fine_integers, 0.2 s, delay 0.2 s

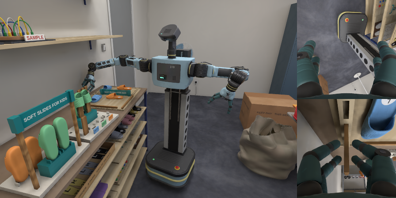R 322 -693 105, 59 19 -79, -30 95 0, 21, tips 19 -19 131, 19 18 131, -19 18 131, -19 -18 131. L 242 412 138, -13 -37 -92, 6 -93 36, 112, tips 19 66 131, 19 -66 131, -19 -66 131, -19 66 131. Base. Camera 1350 528 594, -81 -46 -37, -49 87 -2
32223,-69328,10520,-3751,24536,1328,2062,1863,-1879,13068,1857,1803,13091,-1857,1812,13119,-1857,-1833,13137,24181,41239,13810,27611,540,-2032,11170,1856,6610,13104,1857,-6607,13105,-1857,-6607,13105,-1857,6614,13101,0,0,0

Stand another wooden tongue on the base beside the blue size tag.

34021,-68796,8090,-3786,24554,1230,2060,1863,-1883,13065,1857,1844,13101,-1857,1868,13122,-1857,-1840,13133,24177,41244,13808,27596,541,-2044,11170,1856,6610,13104,1857,-6607,13105,-1857,-6607,13105,-1857,6614,13101,-1,2,1
